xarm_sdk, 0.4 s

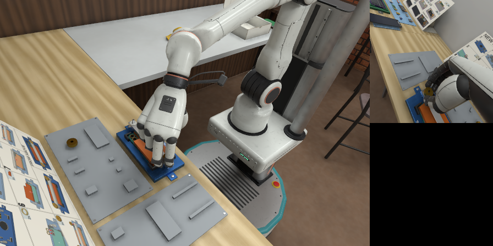R 528 50 69, 0 1 -100, 83 56 1, 20, tips 20 45 177, 33 87 178, 8 85 178, -14 58 85, -30 58 76. Base. Camera 837 396 616, -53 -52 -67, -77 63 12
arm.set_servo_cartesian([527.7, 50.5, 69.3, 179.7, -0.7, 124.1])
arm.set_gripper_position(123)
arm.move_thumb(20.1, 44.7, 176.7)
arm.move_index(33.4, 86.6, 177.9)
arm.move_middle(8.4, 84.9, 177.6)
arm.move_ring(-13.8, 57.7, 84.9)
arm.move_little(-30.4, 57.6, 76.2)
base.move(0.0, 0.0, 0.0)

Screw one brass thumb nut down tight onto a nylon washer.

arm.set_servo_cartesian([527.3, 50.7, 70.7, 179.5, -0.3, 104.6])
arm.set_gripper_position(30)
arm.move_thumb(24.3, 64.6, 170.7)
arm.move_index(31.8, 77.4, 175.0)
arm.move_middle(8.1, 76.5, 174.0)
arm.move_ring(-13.8, 58.9, 80.3)
arm.move_little(-30.5, 58.8, 72.7)
base.move(-0.1, 0.1, 0.0)
